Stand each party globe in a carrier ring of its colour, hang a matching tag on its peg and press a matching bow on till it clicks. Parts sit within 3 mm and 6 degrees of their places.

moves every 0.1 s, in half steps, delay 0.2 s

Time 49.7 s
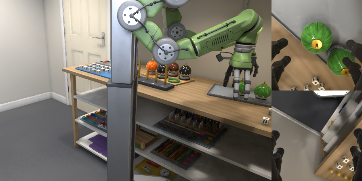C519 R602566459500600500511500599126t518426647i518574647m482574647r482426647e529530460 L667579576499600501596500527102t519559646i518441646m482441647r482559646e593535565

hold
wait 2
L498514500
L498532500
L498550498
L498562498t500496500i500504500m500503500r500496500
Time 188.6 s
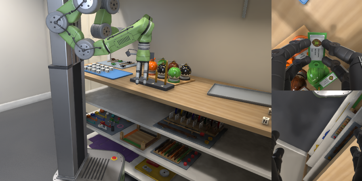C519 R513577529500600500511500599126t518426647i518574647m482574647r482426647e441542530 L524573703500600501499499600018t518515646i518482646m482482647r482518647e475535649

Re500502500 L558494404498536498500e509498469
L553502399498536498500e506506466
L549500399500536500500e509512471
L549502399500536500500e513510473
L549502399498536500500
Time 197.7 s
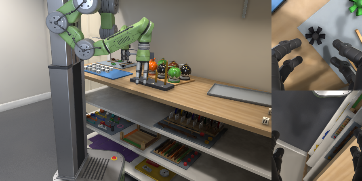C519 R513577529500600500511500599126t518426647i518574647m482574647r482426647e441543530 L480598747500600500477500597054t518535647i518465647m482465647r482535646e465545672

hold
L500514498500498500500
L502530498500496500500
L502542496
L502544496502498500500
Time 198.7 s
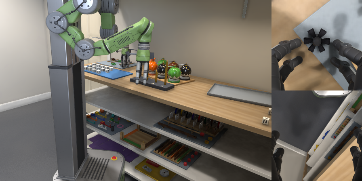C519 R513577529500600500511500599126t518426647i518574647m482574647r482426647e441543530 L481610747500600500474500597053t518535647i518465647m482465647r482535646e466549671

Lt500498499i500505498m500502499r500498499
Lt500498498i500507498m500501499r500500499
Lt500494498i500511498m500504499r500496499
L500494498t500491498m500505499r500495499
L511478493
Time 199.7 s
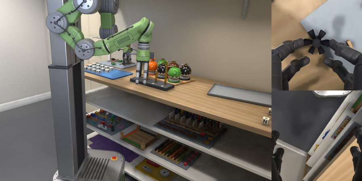C519 R513577529500600500511500599126t518426647i518574647m482574647r482426647e441543530 L487604744500600500472500596040t518527646i518471647m482480645r482521645e468548669

L598458450498490500500
L598458450498490500500
L596458450500490498500
L596456450500490498500
L594458450498490498500t500496499
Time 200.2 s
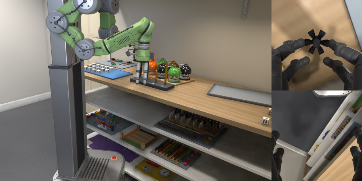C519 R513577529500600500511500599126t518426647i518574647m482574647r482426647e441543530 L509594733499600500465499594038t518526646i518472647m482480645r482521645e476546665

L596458450498490500500
L596458450500490500500
L596458450500490500500
L594458450500490498500
L594458450500490498500
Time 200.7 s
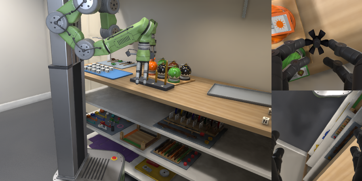C519 R513577529500600500511500599126t518426647i518574647m482574647r482426647e441543530 L537582719499600500455499590037t518526646i518473647m482480645r482521645e488540663

L594460448500490498500
L596464446498490498500
L593478437498490498500
L588490429500490498500
L581498422500490498500
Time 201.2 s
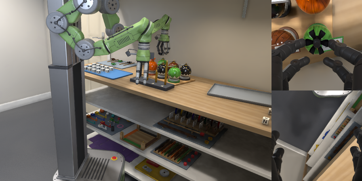C519 R513577529500600500511500599126t518426647i518574647m482574647r482426647e441543530 L562572706499600500447499585036t518526646i518474647m482480645r482521645e503533662

L577496422500490498500
L564498430500490498500
L554498441500492498500
L539502458500494498500
L527504469
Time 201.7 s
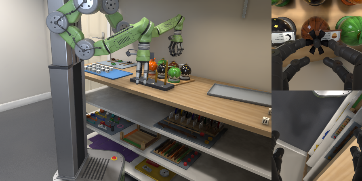C519 R513577529500600500511500599126t518426647i518574647m482574647r482426647e441543530 L583572687499600500440499580036t518526646i518474647m482480645r482521645e516530656

L512506483
L503504492
L498504498t500495500i500508498m500502500r500498500
L496504500
hold
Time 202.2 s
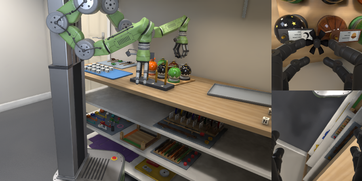C519 R513577529500600500511500599126t518426647i518574647m482574647r482426647e441543530 L590573680500600500438500578036t518526646i518474647m482480645r482520645e520530653

hold
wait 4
L496498498
hold
hold
L496496500
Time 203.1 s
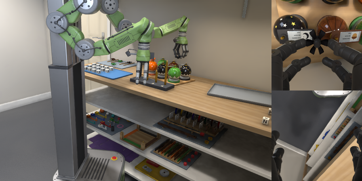C519 R513577529500600500511500599126t518426647i518574647m482574647r482426647e441543530 L590574680500600500438500578034t518525647i518475646m482481645r482519645e520530653

L498496496
L514498481500498502500
L532498463502500504500
L541498452504500504500
L541502450502500504500
L537504456502500502500
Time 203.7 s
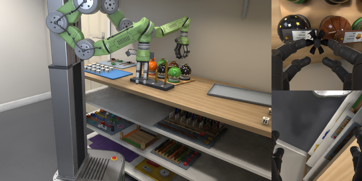C519 R513577529500600500511500599126t518426647i518574647m482574647r482426647e441543530 L593574677498600500437499578034t518525647i518475646m482481645r482519645e523528651

L530504465502500502500
L519506476
L510506483
L503506490
L500506496500500500500
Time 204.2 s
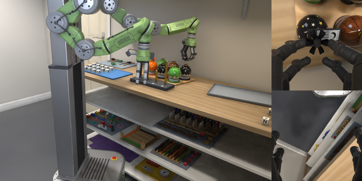C519 R513577529500600500511500599126t518426647i518574647m482574647r482426647e441543530 L602575667495600502437495578035t518526647i518475646m482481645r482519645e531521647

L498510498
L498512498t500495499i500506499
L498510498t500498499i500502499
L498506500t500500499i500501500m500499500r500501500
L496504500t500501500i500501500m500498500r500502500
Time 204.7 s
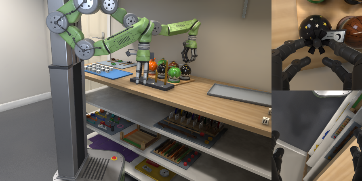C519 R513577529500600500511500599126t518426647i518574647m482574647r482426647e441543530 L603578666494600502437495578038t518527648i518473647m482481645r482519645e531521646

L496502498t500501500i500500499m500497500r500503500
Lt500501500i500499499m500497500r500503500
Lt500504500i500496500m500492501r500508501
Lt500507499i500492500m500488501r500512501
L496496500
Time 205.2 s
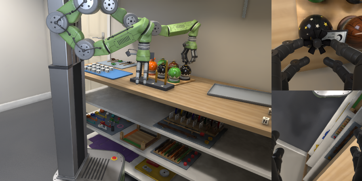C519 R513577529500600500511500599126t518426647i518574647m482574647r482426647e441543530 L603580666495600502438495578044t518531648i518470647m482479645r482521645e531522646

L496494500t500501499i500498500m500493501r500507501
L496492500i500501500
L496486498498500498500t500498500
L496482500499500494500t500498500i500503500m500503500r500497500
L496482500499500492500t500492500i500508500m500509500r500491500
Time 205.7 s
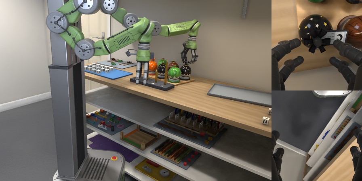C519 R513577529500600500511500599126t518426647i518574647m482574647r482426647e441543530 L603579666495600502437495578056t518536646i518464647m482467647r482533646e531522646

L494486499497500494500t500488500i500512500m500512500r500488500
Lt500488500i500512500m500507500r500490500
L496496500t500495500i500505500m500505500r500495500
Li500502500
Lt500496499i500507498m500508498r500493498
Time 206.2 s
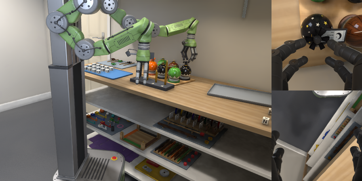C519 R513577529500600500511500599126t518426647i518574647m482574647r482426647e441543530 L603576666500600500437500578032t518524647i518475647m482476647r482523647e529524647

Lt500498500i500502500m500502500r500499500
L496502498t500497499i500505499m500504499r500496499
L496508498t500501501i500499501m500498501r500502501
L496514498
L498512500
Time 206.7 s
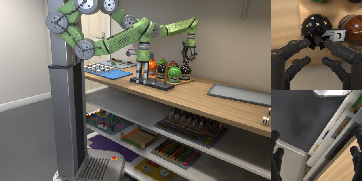C519 R513577529500600500511500599126t518426647i518574647m482574647r482426647e441543530 L603576666499600500437500578023t518520646i518481646m482481646r482518646e529524647

L498514500
L496518498i500497501r500501500
L496518498i500496501
Li500495501
hold
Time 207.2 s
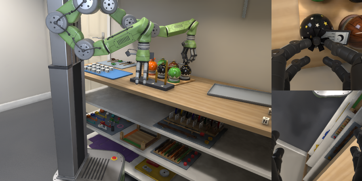C519 R513577529500600500511500599126t518426647i518574647m482574647r482426647e441543530 L603578666500600500437500578022t519520647i518483646m482480647r482520647e529525647

Li500494502
L498506498
L498496498i500493502
L498488498i500493502
L498484498i500493502
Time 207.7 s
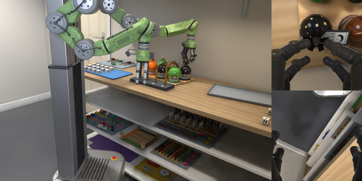C519 R513577529500600500511500599126t518426647i518574647m482574647r482426647e441543530 L603578666499600500437499578022t519520646i518482646m482480647r482520647e529524647

L496486500
Li500502500
Li500504499
Li500504499
L496496500t500502500i500500499m500497500r500502500
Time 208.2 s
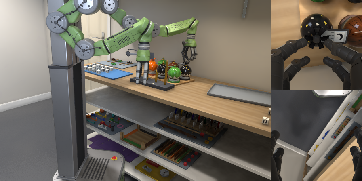C519 R513577529500600500511500599126t518426647i518574647m482574647r482426647e441543530 L603576666499600500438500578029t518521647i518475648m482480647r482520647e529524647

L485484506t500508500i500493500m500492500r500508500
L470472517500498498500t500513500i500488500m500487500r500513500
L444472534t500512500i500488500m500487500r500513500
L420480550500496500500r500508500
L407490561500496502500m500496500
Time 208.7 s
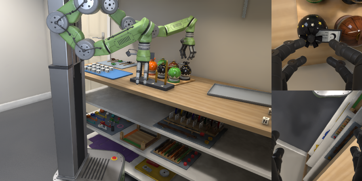C519 R513577529500600500511500599126t518426647i518574647m482574647r482426647e441543530 L599573669501600500437500578045t518531647i518470647m482470647r482530647e527526648

L405496562500496502500
L405500562500496502500
L405500562500496502500
L405500562500496502500
L403504562502496502500
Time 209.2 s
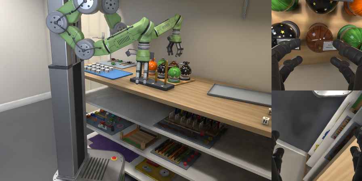C519 R513577529500600500511500599126t518426647i518574647m482574647r482426647e441543530 L576571685501600500434501575055t518535647i518465647m482465647r482535647e512534653

L403508562502496502500
L405512562500496502500
L407514563500496502500
L407518563500496502500
L405520560500496502500
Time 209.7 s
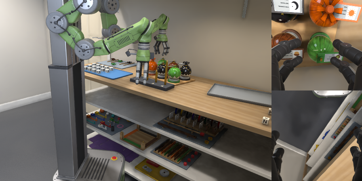C519 R513577529500600500511500599126t518426647i518574647m482574647r482426647e441543530 L552573701501600500432501573055t518535647i518465647m482465647r482535647e496538657

L407522561500496502500
L407522561502496502500
L407522561502496502500
L407522559500496502500
L407520559500496500500
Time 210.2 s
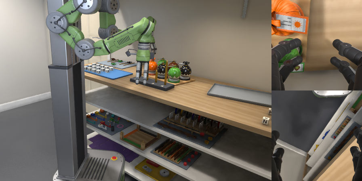C519 R513577529500600500511500599126t518426647i518574647m482574647r482426647e441543530 L529579717500600500429500570055t518535647i518465647m482465647r482535647e484541660

L407520561502496500500
L407520561502496500500
L409520559502496502500
L409522559500496500500
L407522559500496500500
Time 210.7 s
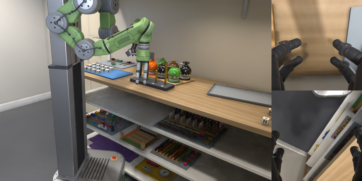C519 R513577529500600500511500599126t518426647i518574647m482574647r482426647e441543530 L508584732500600500427500568055t518535647i518465647m482465647r482535647e475544666

L407520561502496500500
L407520561502496502500
L407520561502496500500
L409520559502496500500
L409520559502494500500
